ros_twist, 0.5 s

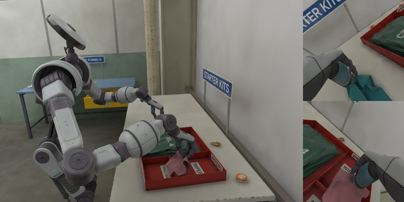R 688 -334 905, 0 0 -100, 98 18 0, 0, tips 22 51 152, 31 70 155, 6 68 154. L 633 288 880, 0 -1 -100, -99 14 0, 0, tips 22 -54 151, 32 -70 155, 6 -66 153. Base. Camera 400 -1340 1539, 11 95 -29, 99 -13 -4

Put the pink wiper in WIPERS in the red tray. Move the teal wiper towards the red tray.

right_twist: {linear: {x: 0.088, y: 0.001, z: -0.054}, angular: {x: 0.00, y: 0.00, z: 0.00}}
right_gripper: {position: 0.000}
right_thumb: {thumb_x: 0.000, thumb_y: 0.000, thumb_z: 0.000}
right_index: {index_x: 0.000, index_y: 0.000, index_z: 0.000}
right_middle: {middle_x: 0.000, middle_y: 0.000, middle_z: 0.000}
left_twist: {linear: {x: 0.105, y: -0.009, z: -0.044}, angular: {x: 0.00, y: 0.00, z: 0.00}}
left_gripper: {position: 0.000}
left_thumb: {thumb_x: 0.000, thumb_y: 0.000, thumb_z: 0.000}
left_index: {index_x: 0.000, index_y: 0.000, index_z: 0.000}
left_middle: {middle_x: 0.000, middle_y: 0.000, middle_z: 0.000}
cmd_vel: {linear: {x: 0.000, y: 0.000}, angular: {z: 0.000}}
